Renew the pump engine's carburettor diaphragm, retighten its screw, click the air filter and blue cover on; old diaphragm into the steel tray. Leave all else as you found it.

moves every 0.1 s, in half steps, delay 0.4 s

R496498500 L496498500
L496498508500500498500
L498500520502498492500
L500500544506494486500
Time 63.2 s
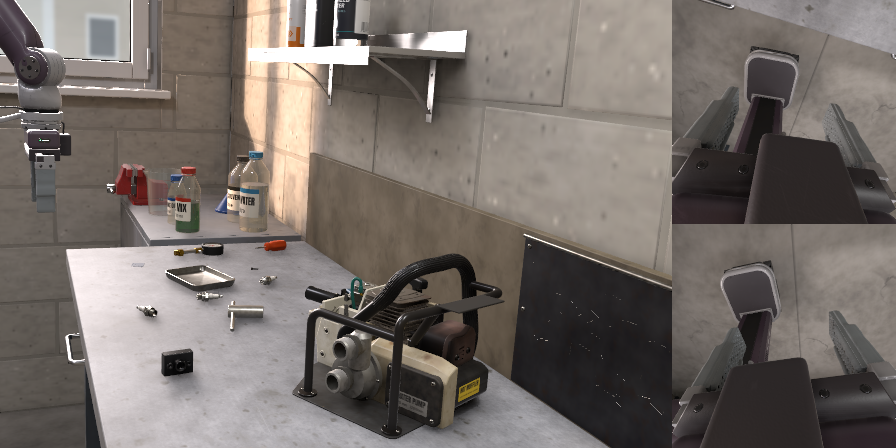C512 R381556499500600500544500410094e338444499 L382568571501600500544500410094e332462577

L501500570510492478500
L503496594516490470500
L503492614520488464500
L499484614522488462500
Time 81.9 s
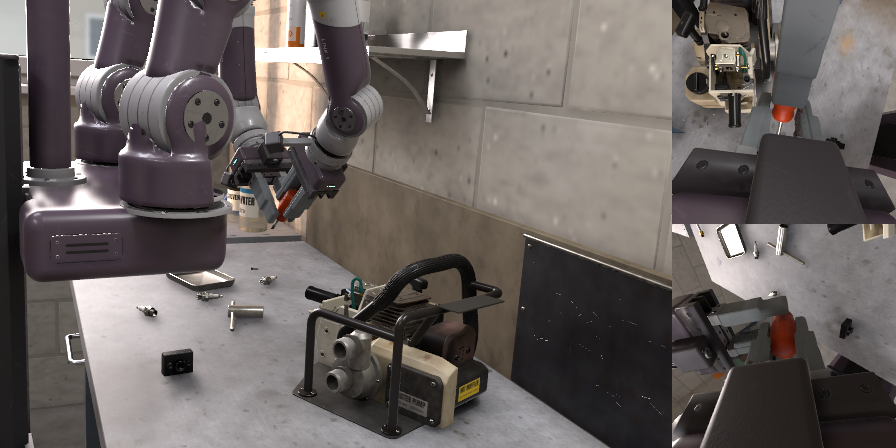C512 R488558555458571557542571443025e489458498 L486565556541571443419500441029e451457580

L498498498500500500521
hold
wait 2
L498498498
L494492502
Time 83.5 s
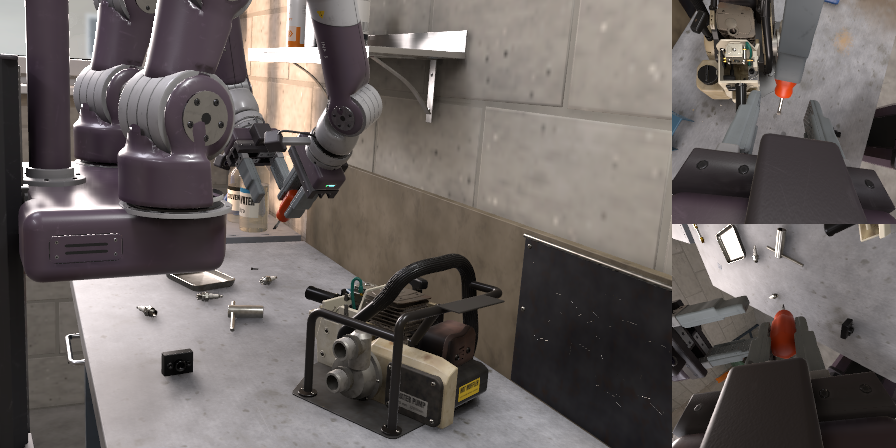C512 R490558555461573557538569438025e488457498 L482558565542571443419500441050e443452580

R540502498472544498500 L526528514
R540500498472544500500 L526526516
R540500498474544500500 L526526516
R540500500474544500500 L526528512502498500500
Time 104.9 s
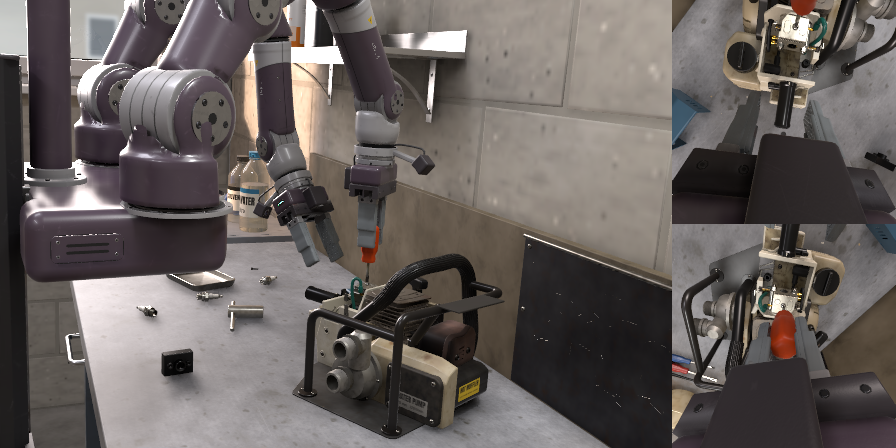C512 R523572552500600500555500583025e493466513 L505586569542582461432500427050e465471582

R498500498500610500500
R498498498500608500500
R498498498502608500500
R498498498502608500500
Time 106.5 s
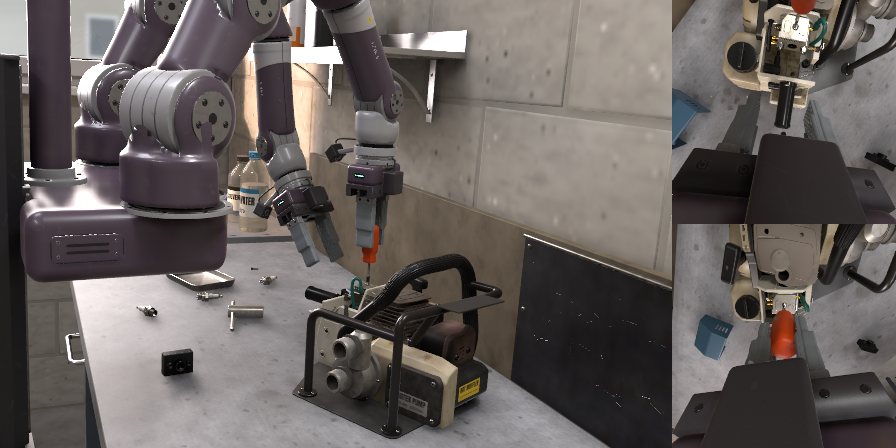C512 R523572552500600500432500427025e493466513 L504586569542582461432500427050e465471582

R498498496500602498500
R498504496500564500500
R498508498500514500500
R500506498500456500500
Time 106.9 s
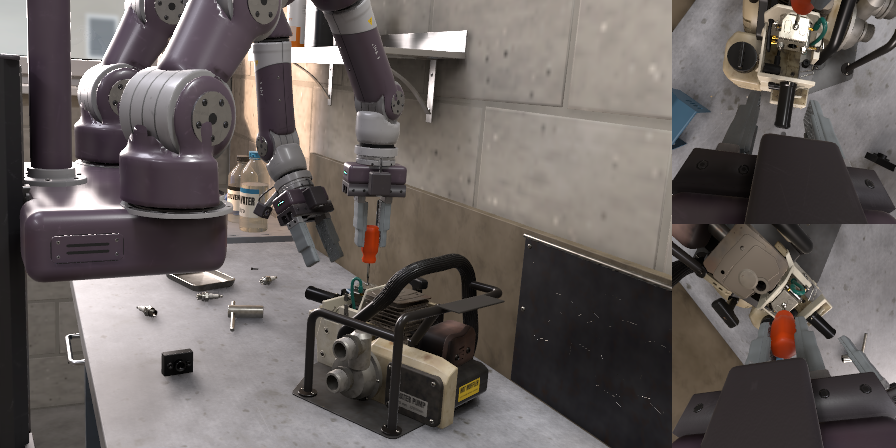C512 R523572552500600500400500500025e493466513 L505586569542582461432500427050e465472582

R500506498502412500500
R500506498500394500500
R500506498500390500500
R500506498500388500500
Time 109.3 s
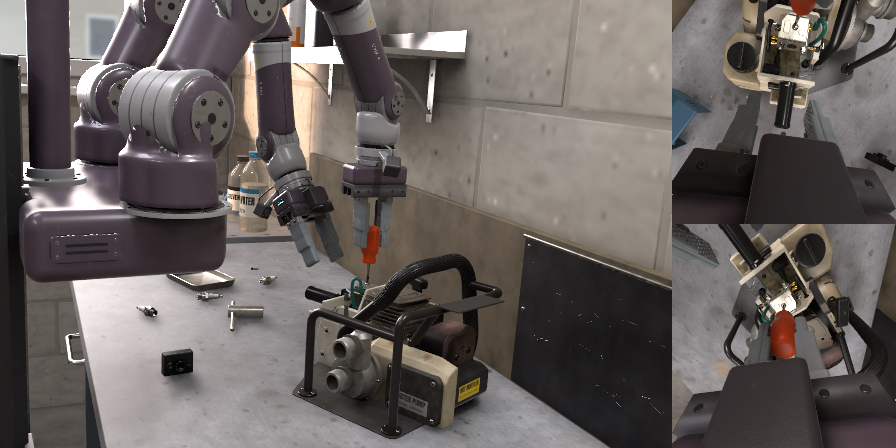C512 R523573552500600500581500559025e493467513 L504586569542582461432500427050e465472583

R498508498502388500500
R498508498502388500500
R498508498500396500500
R498508498500434500500
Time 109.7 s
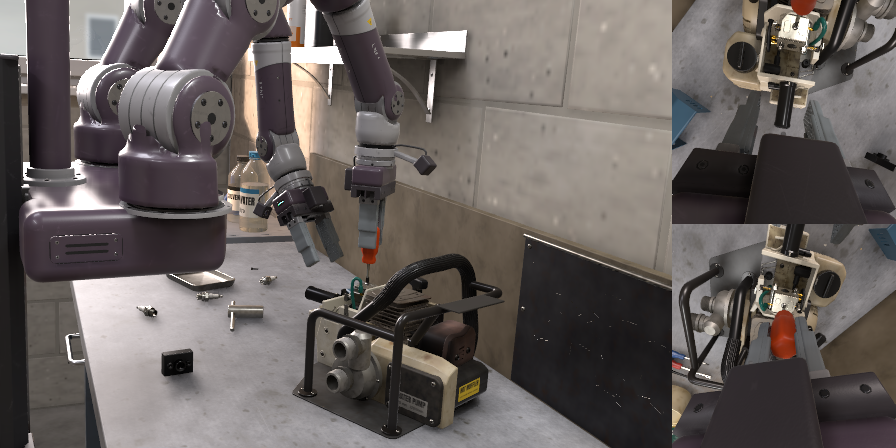C512 R523573552500600499512501599025e493467513 L504586569542582461432500427050e465472583

hold
R500508498500494500500e506498506 Le498500500
hold
hold
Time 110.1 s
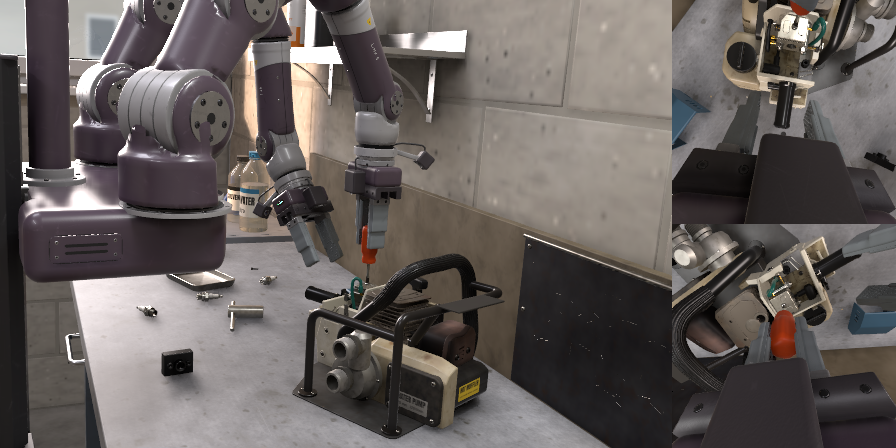C512 R523573552500600500440501580025e493467513 L504586569542582461432500427050e466472583

R498502498
R498496498500506500500
R498496498502544500500
R498496498502586500500
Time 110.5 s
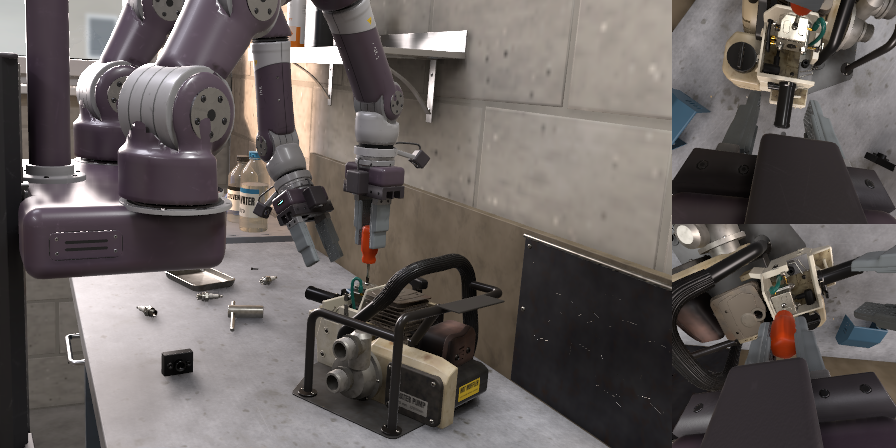C512 R523573552500600499436500577025e494466514 L504586569542582461432500427050e465472583

R498496496500604500500
R498496498500608500500
R498498498500610500500
R500500498500608500500
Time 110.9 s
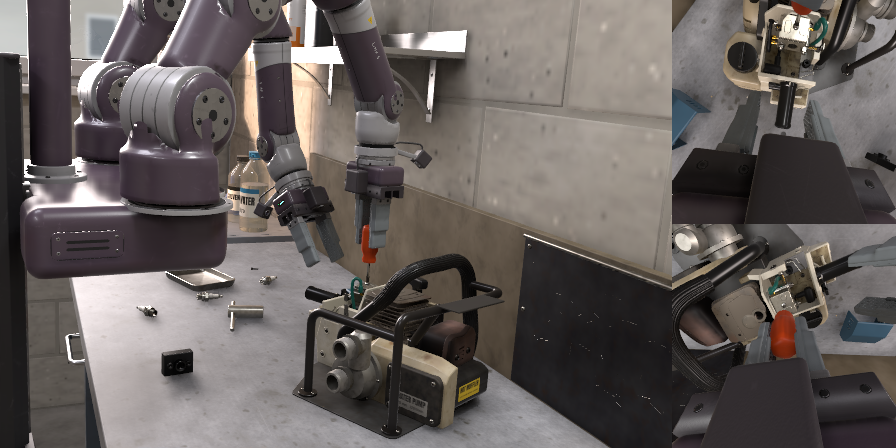C512 R523573552500600500456500590025e493466513 L505586569542582461432500427050e465472582

R500500498500608500500
R498498498500608500500
R498498498500608500500
R498498498500608500500
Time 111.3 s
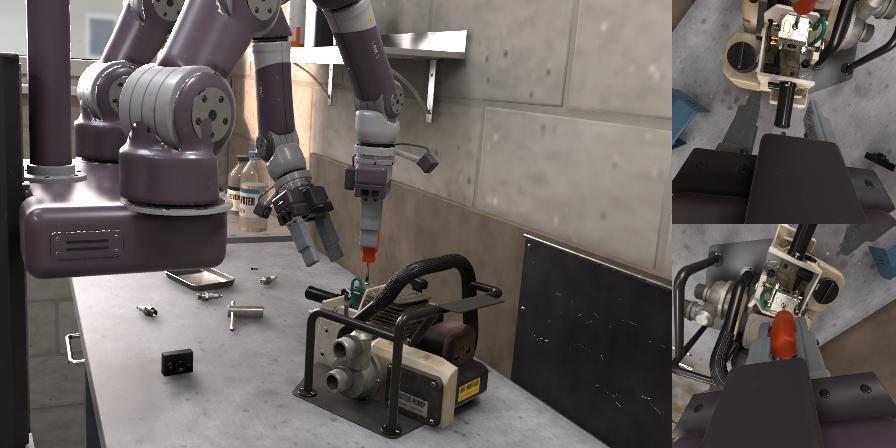C512 R523572552500600500536500593025e493466513 L504586569542582461432500427050e465472582

R498498498500610500500
R498498498500610500500
R498498498500608500500
R498498498502608500500
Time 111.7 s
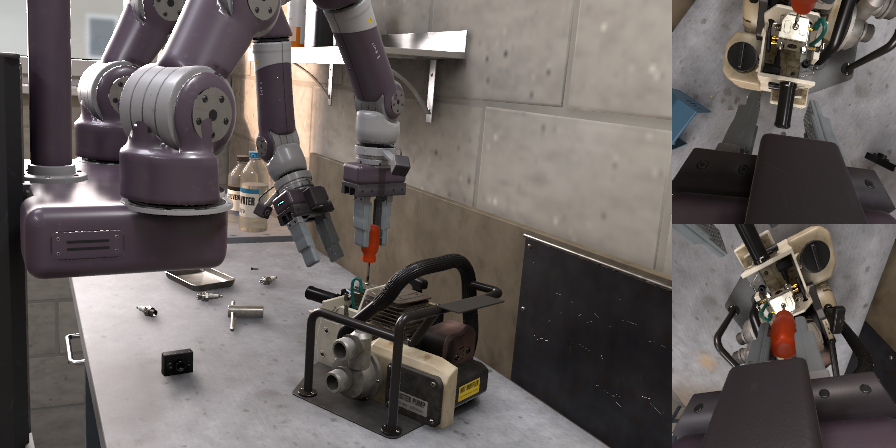C512 R523572552500600500593500537025e493466513 L504586569542582461432500427050e465472582

R498498498502608500500
R500498496500610500500
R500498498500608500500
R498498498500608500500
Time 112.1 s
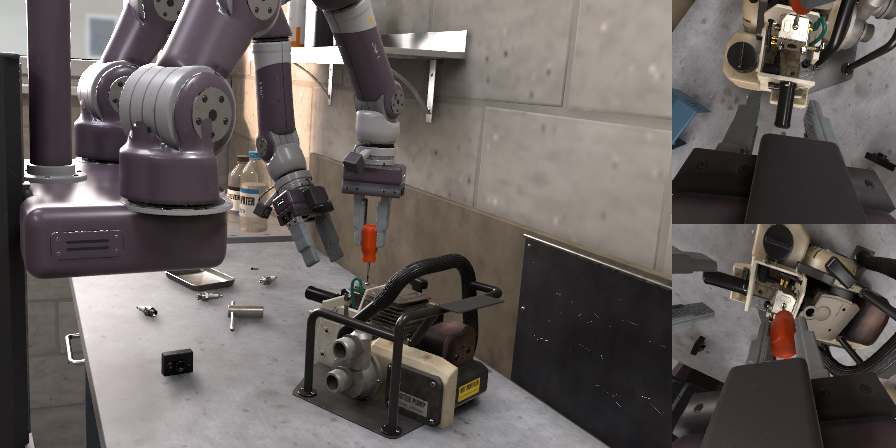C512 R523572552500600500590500456025e493466513 L505586569542582461432500427050e465472582

R498498498500608500500
R498498498502608500500
R498498498502608498500
R498498498500608498500
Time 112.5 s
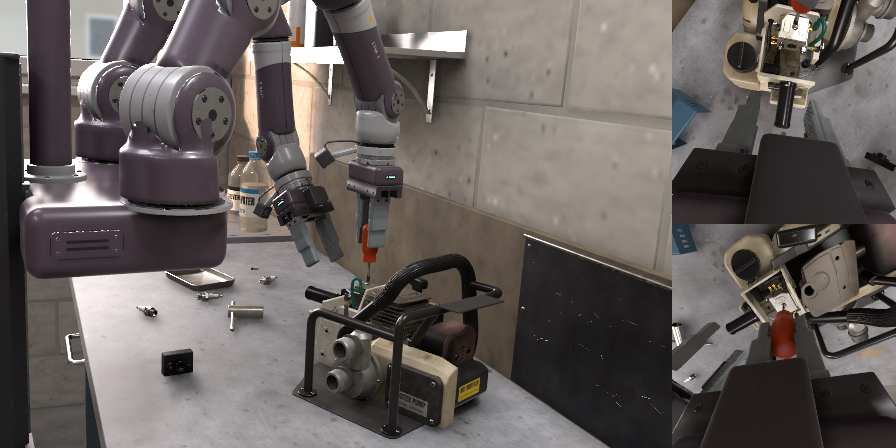C512 R523572552500600500529500404025e493466513 L504586569542582461432500427050e465472582

R500498498500608500500
R500498498500608500500
R498498498500610500500
R498498498502610500500
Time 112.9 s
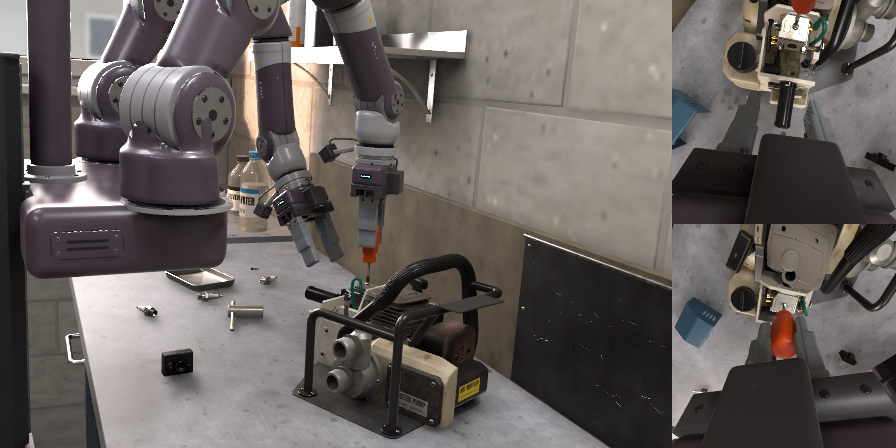C512 R523572552500600500449500414025e493466513 L505586569542582461432500427050e465472582

R498498496502608498500
R498500496500600500500
R498504498500562500500
R500508498500514500500
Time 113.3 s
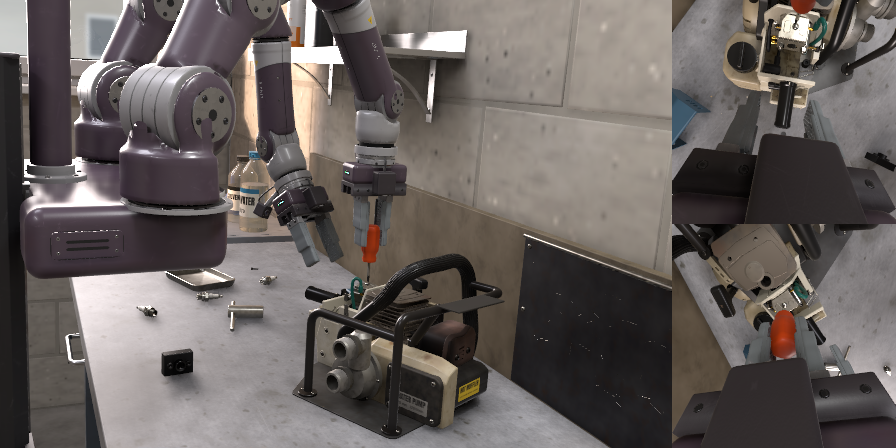C512 R523572552500600500402500480025e493466513 L505586569542582461432500427050e465472582

R498506498500458500500
R498506498500414500500
R498506498500392500500
R500506498500390500500
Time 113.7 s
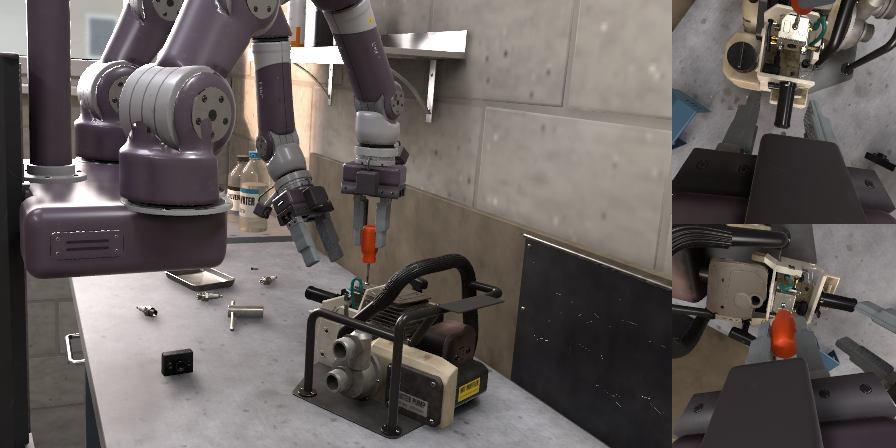C512 R523573552500600500407500537025e493466513 L504586569542582461432500427050e465472582

R500506498500388500500
R500506498500390500500
R500506498500390500500
R500506498500390500500
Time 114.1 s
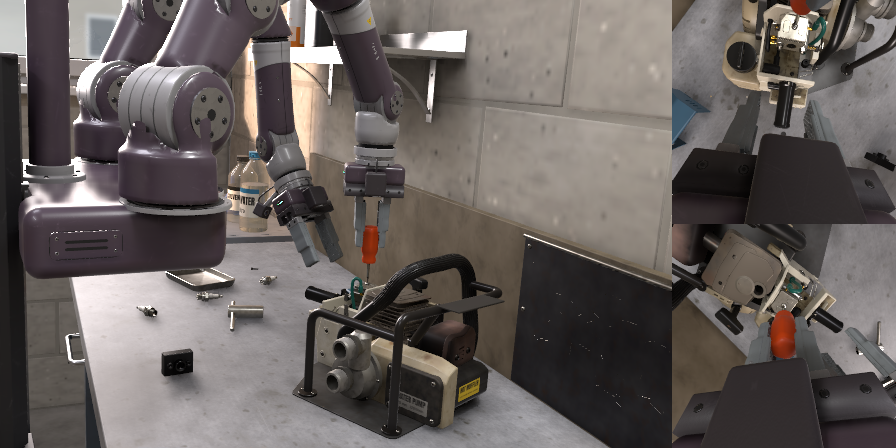C512 R523573552500600500403500475025e493466513 L504586569542582461432500427050e465472582

R498506498502388500500
R498506498502388500500
R498506498500388500500
R498506498500390498500
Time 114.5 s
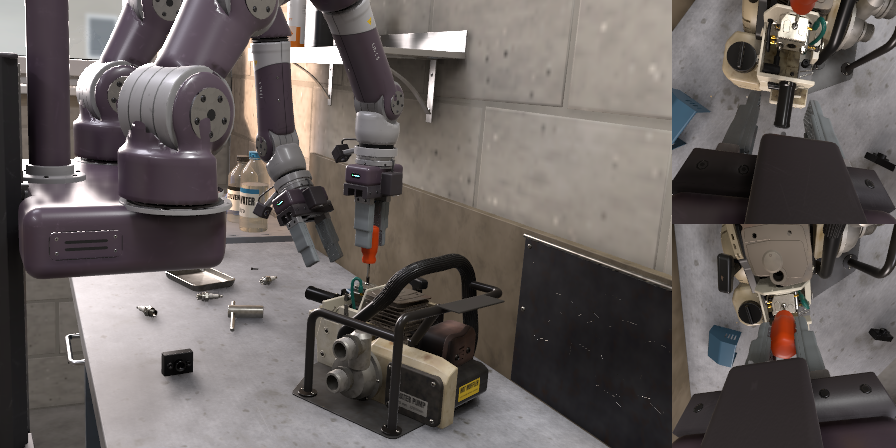C512 R523573552500600500453499412025e494467513 L504586569542582461432500427050e465472582

R498506498500390498500
R500506498500388500500
R500506498500388500500
R498506498500388500500
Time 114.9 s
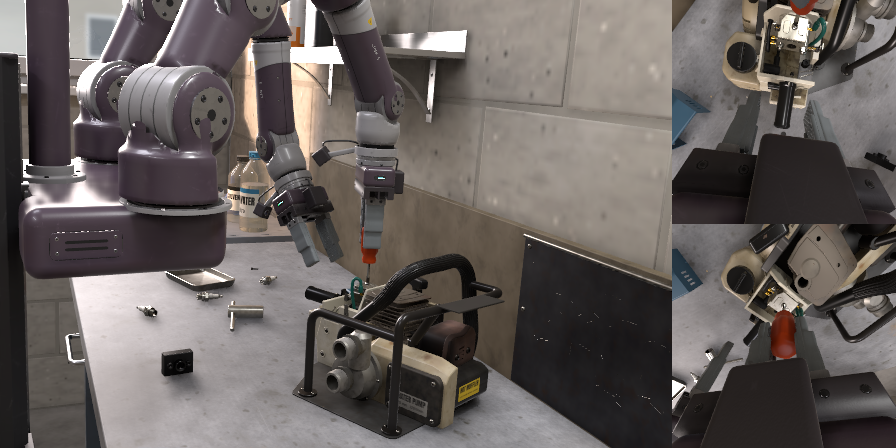C512 R523573552500600500533500406025e493466513 L504586569542582461432500427050e465472582

R498506498500390500500
R498506498500388500500
R498506498500390500500
R498506498502390500500
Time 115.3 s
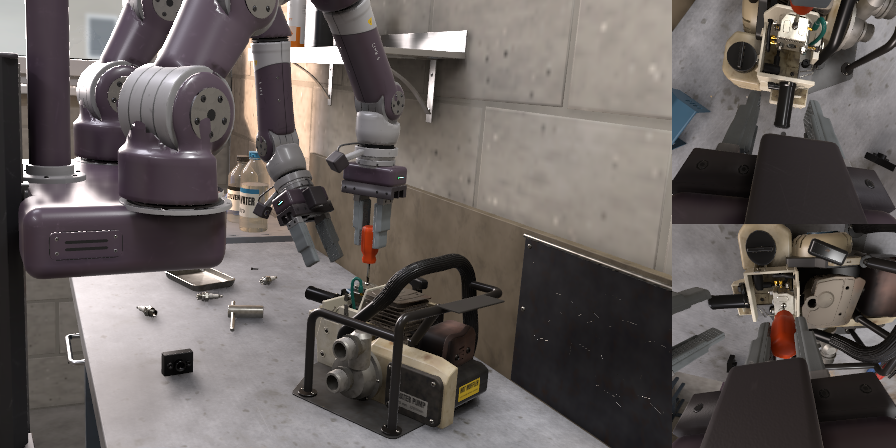C512 R523573552500600500592500461025e493466513 L504586569542582461432500427050e465472582

R498506498502388500500
R498506498500388500500
R498506498500388500500
R498506498500390500500
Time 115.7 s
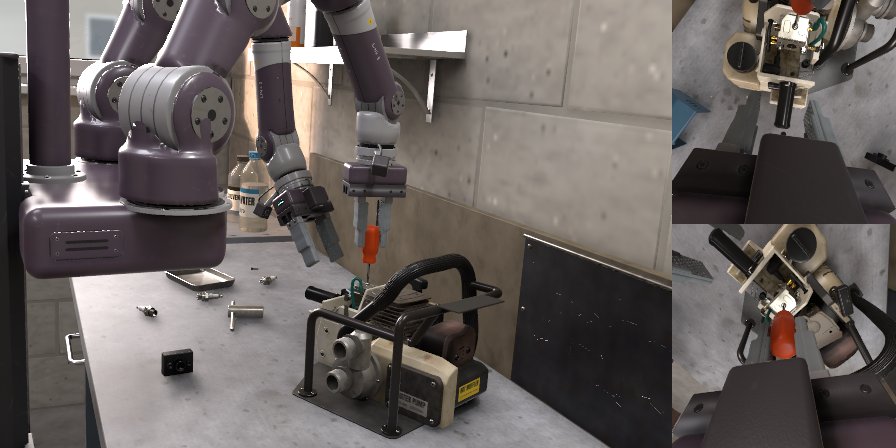C512 R523573552500600499591501541025e493467513 L504586569542582461432500427050e465472582

R498506498500390500500
R498506498500388500500
R498506498502390500500
R498508498502396500500
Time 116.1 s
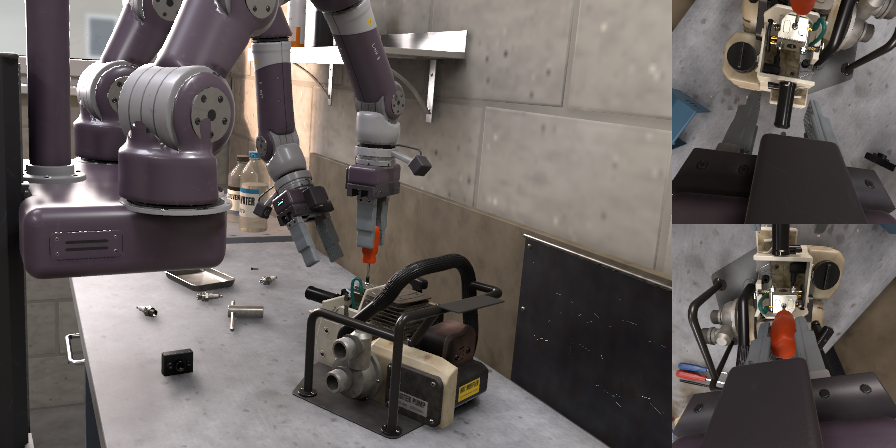C512 R523573552500600500531501595025e493467513 L504586569542582461432500427050e465472582

R498508498500434500500
hold
hold
hold
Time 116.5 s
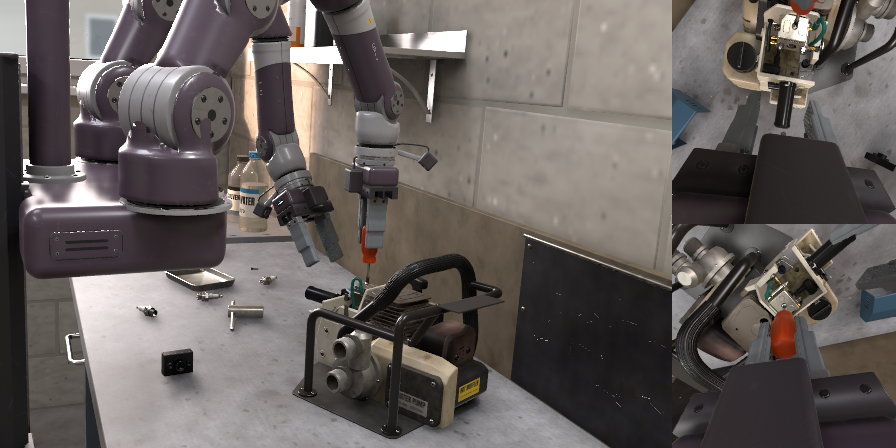C512 R523573552500600500453500588025e493467513 L504586569542582461432500427050e465472582

R498502498
R498496498500506500500
R498496498500544500500
R498496498502584500500
R498496496502602500500
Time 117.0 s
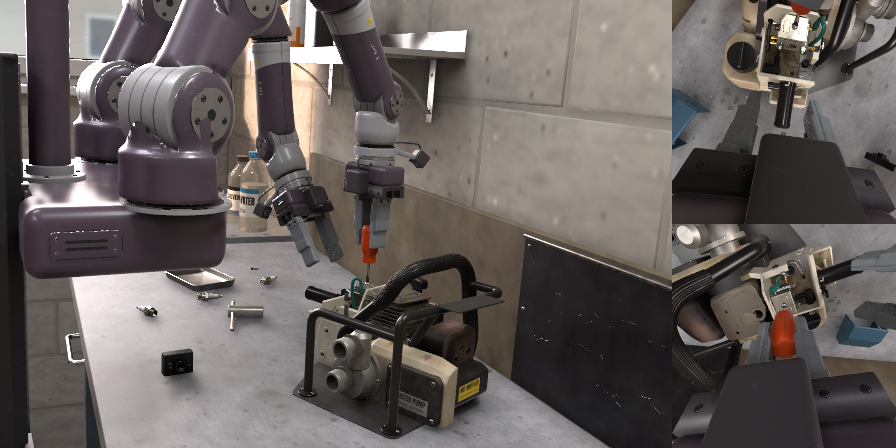C512 R523573552500600499437501578025e493467513 L504586569542582461432500427050e465472582

R498498496500608500500
R498498498500608500500
R498498498500608500500
R498498498500610500500
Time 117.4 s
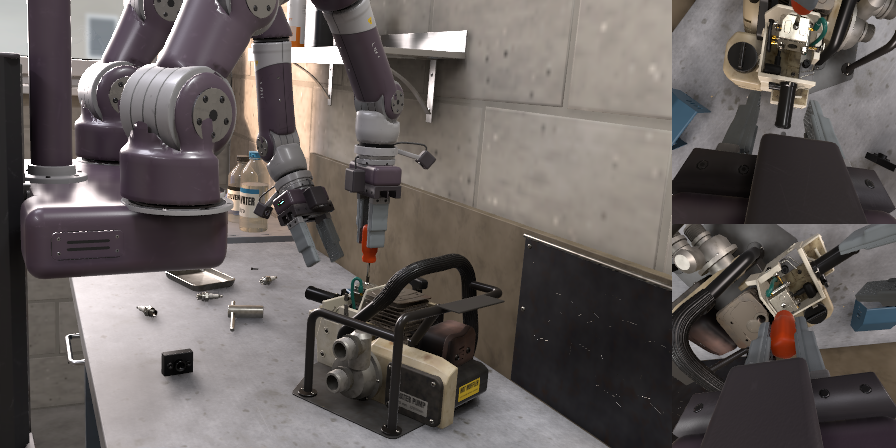C512 R523572552500600500475500597025e493466513 L505586569542582461432500427050e465471582

R498500498500608500500
R498498498500608500500
R498498498500608500500
R500498498500608500500
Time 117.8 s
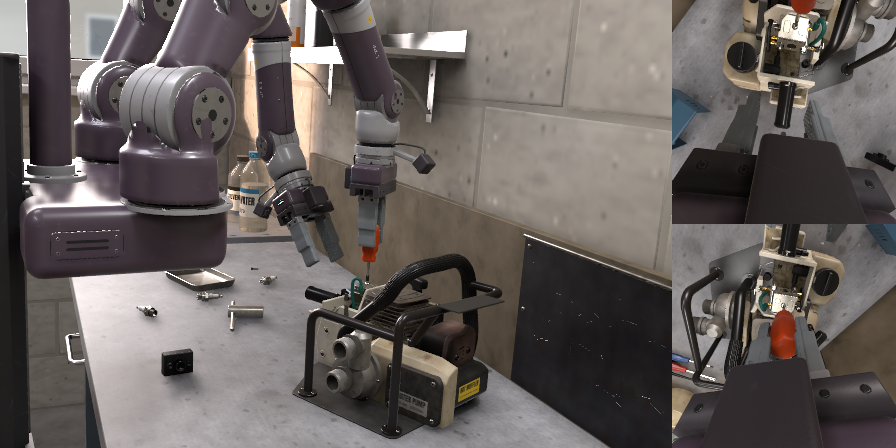C512 R523572552500600500554500584025e493466513 L505586569542582461432500427050e465472582

R500498498500608500500
R498498498502608500500
R498500498502610500500
R498498496500610500500
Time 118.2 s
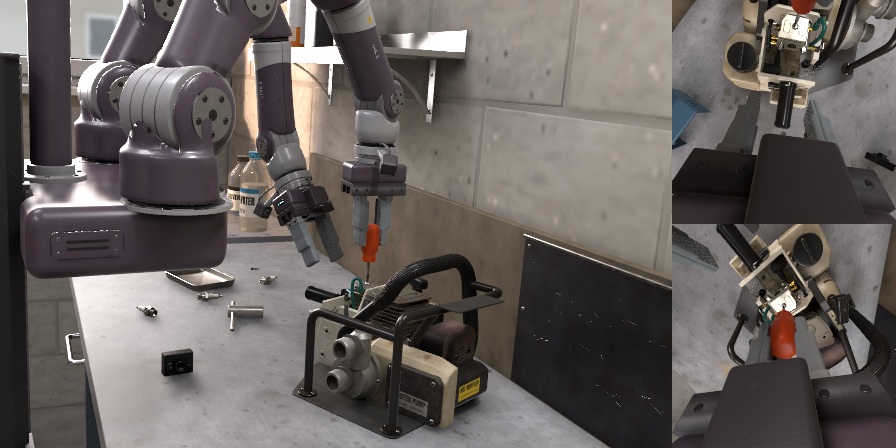C512 R523572552500600500599500517025e493466513 L504586569542582461432500427050e465472582

R498498496500608500500
R498498498500608500500
R498498498500608500500
R500498498502608500500
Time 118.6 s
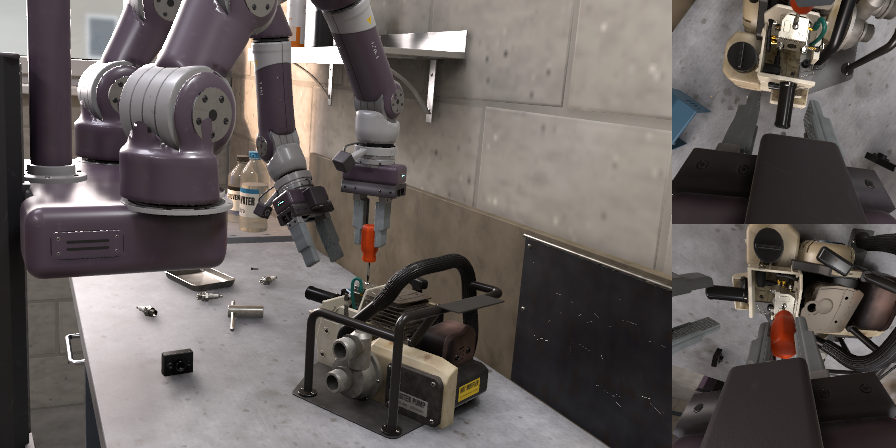C512 R523572552500600500579500439025e493466513 L504586569542582461432500427050e465472582

R500498498502608500500
R498498498500608500500
R498498498500608500500
R498498498500608498500
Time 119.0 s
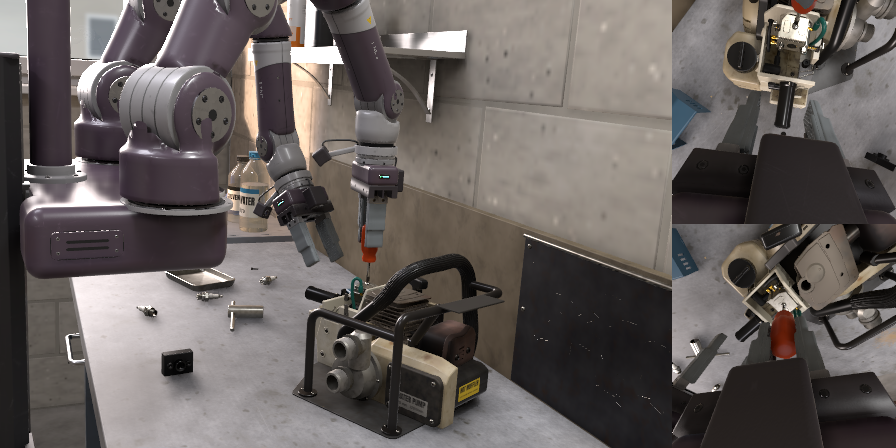C512 R523572552500600500508500400025e493466513 L504586569542582461432500427050e465472582

R498498498500608498500
R498498498502608500500
R500498498502608500500
R500498496500608500500
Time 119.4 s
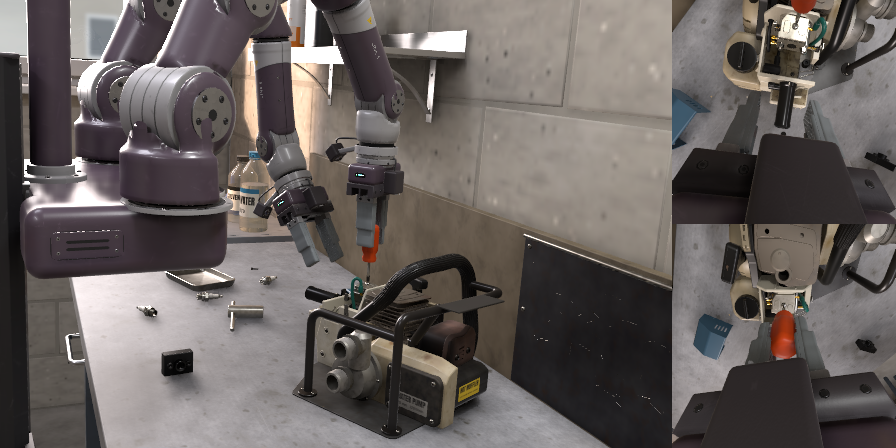C512 R523572552500600500433500426025e493466513 L504586569542582461432500427050e465472582

R498500498500600500500
R498504498500562500500
R498508498500516500500
R498506498500458498500
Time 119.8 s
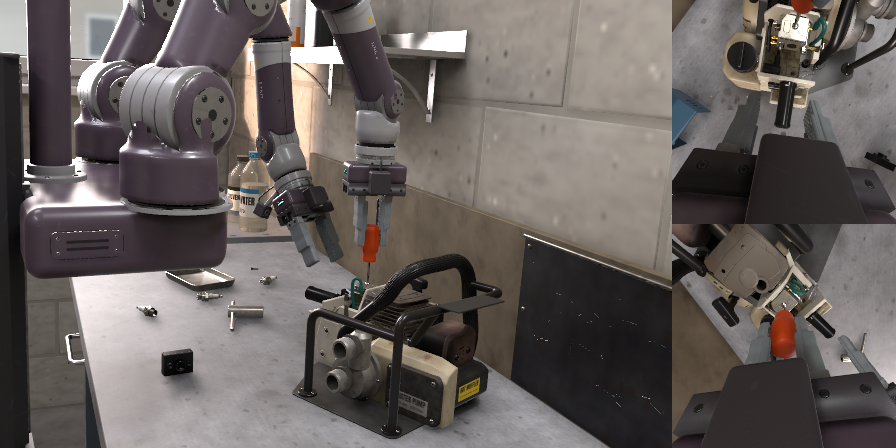C512 R523572552500600500400500500025e493466513 L504586569542582461432500427050e465472582

R498506498500412498500
R498506498500394500500
R500506498500388502500
R500506498500388502500
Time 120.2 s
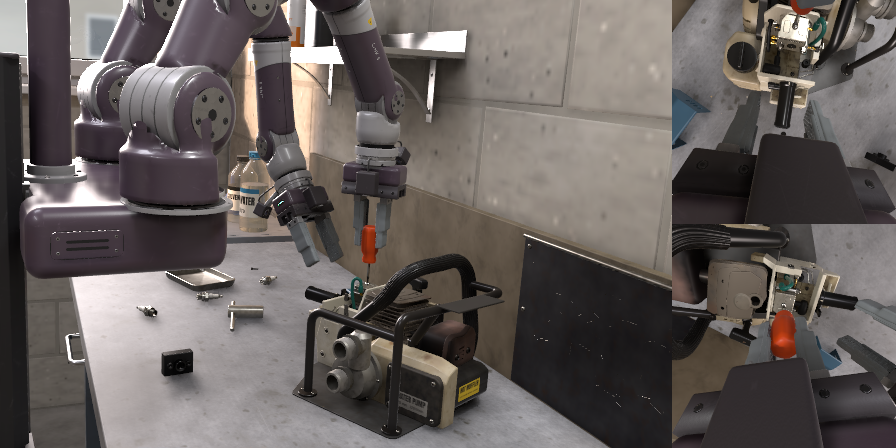C512 R523573552500600500405500531025e493467513 L504586569542582461432500427050e465472582

R498506498500388500500
R498506498500390498500
R498506498500390498500
R500506498500388500500
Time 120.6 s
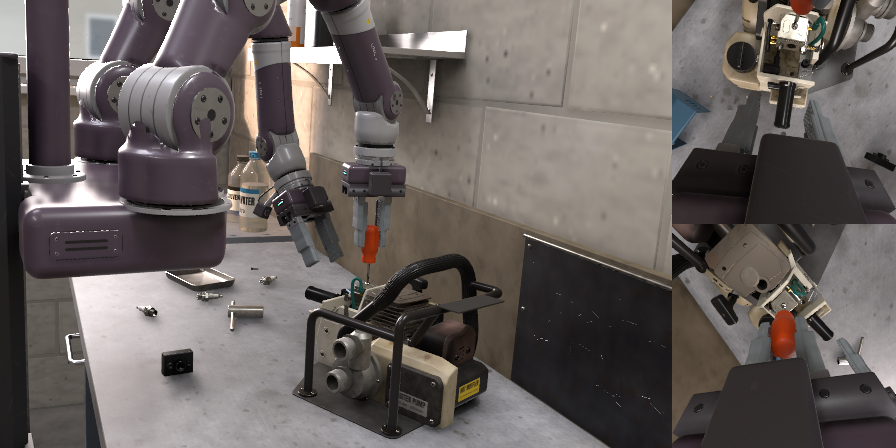C512 R523573552500600500411500455025e493467513 L504586569542582461432500427050e465472582

R500506498500388500500
R500506498500390500500
R500506498500388500500
R498506498500388500500
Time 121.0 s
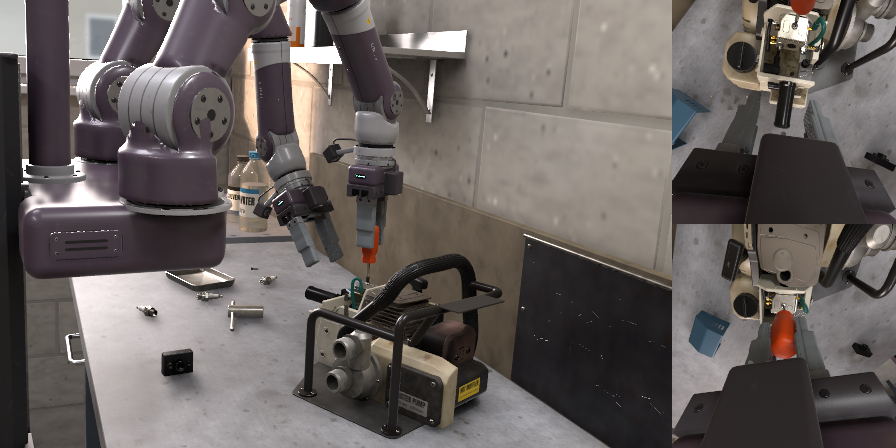C512 R523573552500600500473500404025e493467513 L504586569542582461432500427050e465472582

R498506498500390498500
R498506498500390500500
R498506498500388500500
R498506498500388500500
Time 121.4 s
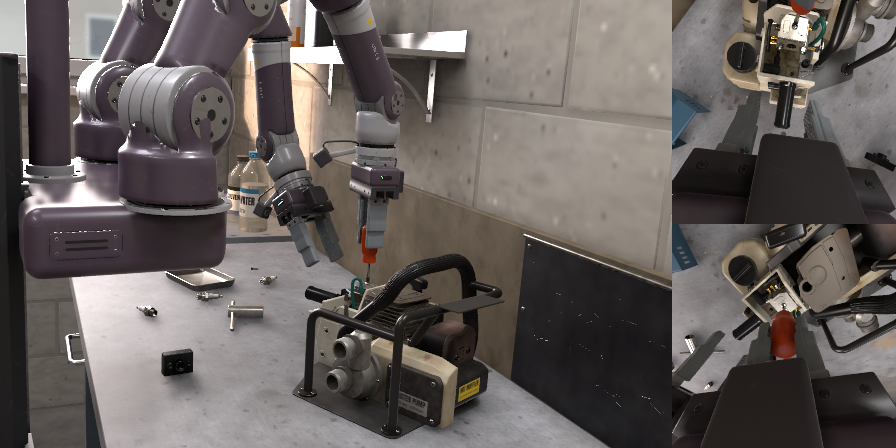C512 R523573552499600500553500415025e493467513 L504586569542582461432500427050e465472582

R498506498500390500500
R498506498500388500500
R498506498502388500500
R498506498500388500500
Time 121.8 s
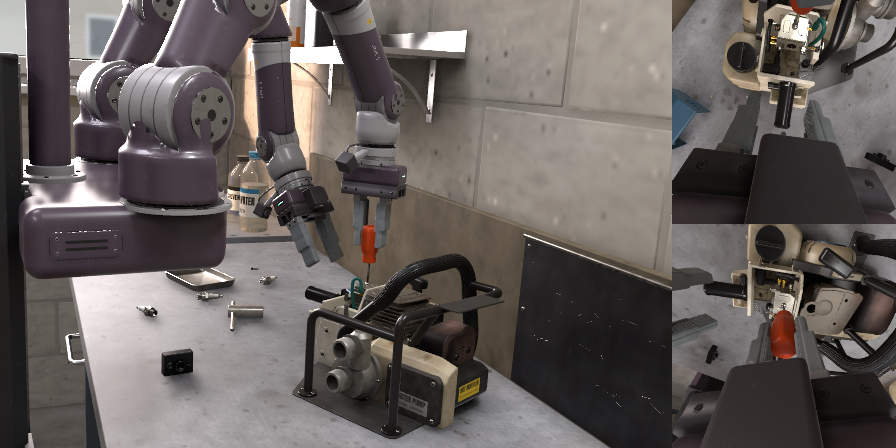C512 R523572552500600500598500481025e493467513 L504586569542582461432500427050e465472582

R498506498500390500500
R498506498500390500500
R498506498500388500500
R498506498500390500500
